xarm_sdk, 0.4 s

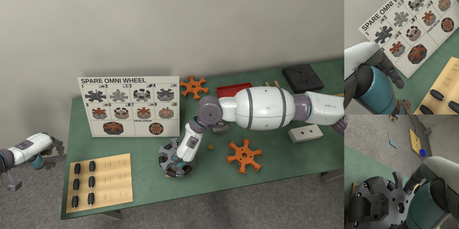R 667 48 880, 28 33 -90, -75 66 1, 46, tips 22 13 153, 22 104 155, 9 55 79. L 781 469 988, 1 -1 -100, -77 64 -1, 14, tips 22 -34 153, 23 -82 155, 9 -54 93. Base. Camera 396 148 1687, 48 -16 -86, -36 -93 -3
right.set_servo_cartesian([666.9, 47.8, 879.9, 179.5, 25.8, -131.9])
right.set_gripper_position(327)
right.move_thumb(21.5, 13.4, 153.5)
right.move_index(21.8, 104.1, 154.6)
right.move_middle(8.6, 55.0, 79.4)
left.set_servo_cartesian([780.9, 469.3, 988.0, -179.2, 0.1, -130.0])
left.set_gripper_position(97)
left.move_thumb(21.8, -34.4, 153.0)
left.move_index(23.1, -82.3, 154.5)
left.move_middle(9.0, -54.4, 92.9)
base.move(0.0, 0.0, 0.0)

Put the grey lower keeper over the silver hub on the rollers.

right.set_servo_cartesian([666.9, 47.9, 869.4, 179.5, 25.8, -131.9])
right.set_gripper_position(217)
right.move_thumb(22.3, 30.2, 152.3)
right.move_index(22.6, 88.5, 153.7)
right.move_middle(8.7, 55.1, 79.3)
left.set_servo_cartesian([780.8, 469.3, 988.1, -179.2, 0.1, -130.0])
left.set_gripper_position(98)
left.move_thumb(21.6, -34.2, 153.1)
left.move_index(23.1, -82.2, 154.5)
left.move_middle(9.0, -54.5, 93.0)
